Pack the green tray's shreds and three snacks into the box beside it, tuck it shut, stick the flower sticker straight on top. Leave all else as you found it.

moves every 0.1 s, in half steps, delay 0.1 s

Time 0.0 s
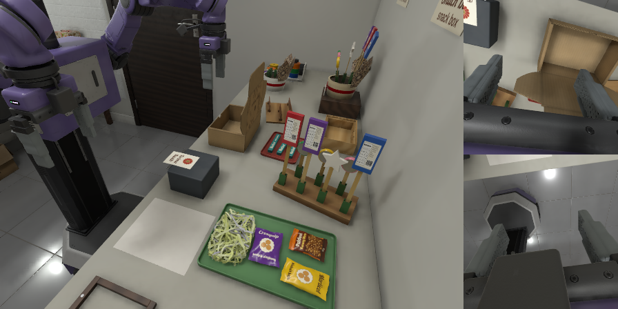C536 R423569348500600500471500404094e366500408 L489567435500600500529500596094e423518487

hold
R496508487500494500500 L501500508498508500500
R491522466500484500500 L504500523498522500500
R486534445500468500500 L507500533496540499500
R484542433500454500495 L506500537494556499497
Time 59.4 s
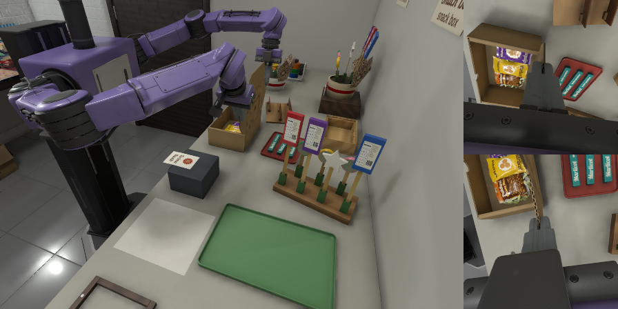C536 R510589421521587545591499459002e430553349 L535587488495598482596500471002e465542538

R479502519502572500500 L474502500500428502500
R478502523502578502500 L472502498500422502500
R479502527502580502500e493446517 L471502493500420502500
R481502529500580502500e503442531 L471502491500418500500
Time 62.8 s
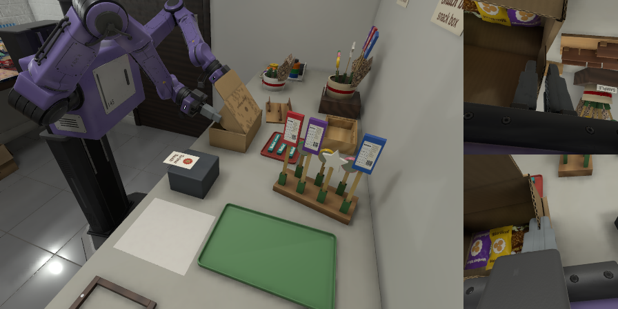C536 R493601440586538467464501407002e429517405 L510599485571565473534501594015e438535572

L452452507510508504500e464504525
L438434496523520506500e466500521
L435428486535532508500e480496509
L441430476545542507500e496492497
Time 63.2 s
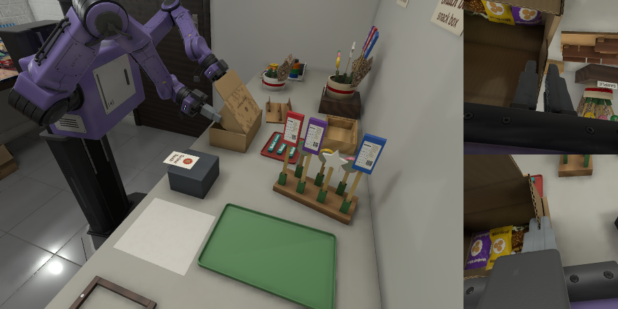C536 R493601440586538467464501407002e429517405 L505593486569568474538497592015e433536575

L449434476548548504500e500484490
L459440479549554500500e500482488
L464444484549556498500e500480488
L468446485547558495500e506488489
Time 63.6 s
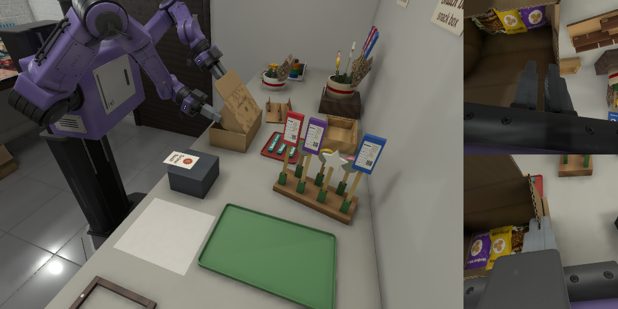C536 R493601440586538467464501407002e429517405 L496582483561576476559476577015e432534574

L472448485547556495500e510488485
R500500500 L478450484545556497500
L489452482545558499503
L508454475542560501500
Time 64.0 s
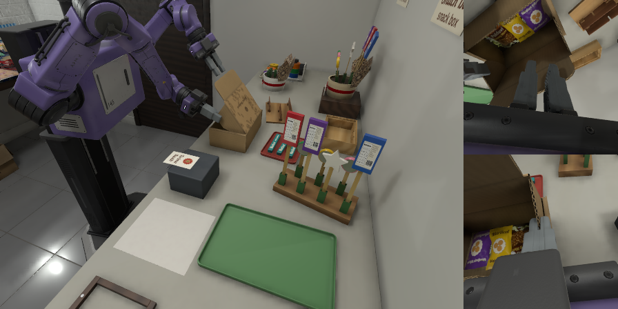C536 R493601440586538467464501407002e429517405 L491574480556580478578458546015e434531572

L527458470542560503500
L540460466540560504500
L544466465538558504500
L546480465534554505500
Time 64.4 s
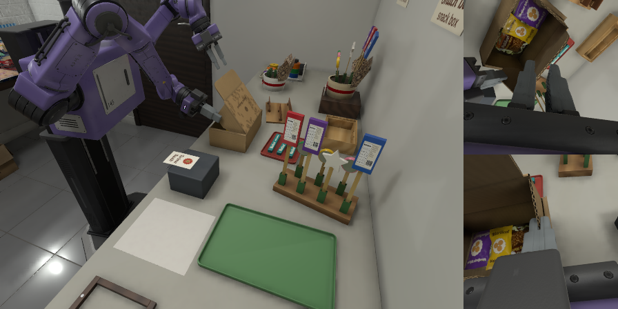C536 R493601440586537467464501407002e429517405 L494567476548586481588453507018e438526564

L544502466530546505504e547496445
L543532470522536503500e548510455
L534554475516524503504e541518470
L514562488507514497500
